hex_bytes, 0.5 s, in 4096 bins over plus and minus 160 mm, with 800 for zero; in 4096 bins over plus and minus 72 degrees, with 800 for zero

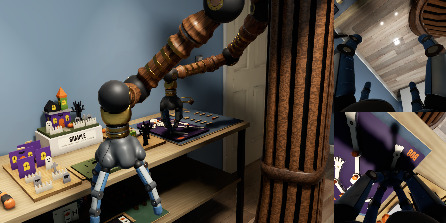R 6 503 1552, 0 100 0, -86 0 -51, 7, tips 0 -13 179, 14 0 179, 0 13 180, -14 0 180. L -136 432 729, 0 100 0, 53 0 85, 195, tips 0 110 179, 110 0 179, 0 -110 179, -110 0 179. Base. Camera 559, -1 26 97, 100 4 0

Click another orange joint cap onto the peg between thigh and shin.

7FF8028B2800800800FFF8008487DB7A57FE7C78027937C78697FF7C67FB7FE800800800800000800800800800800800800800800800800800800800800
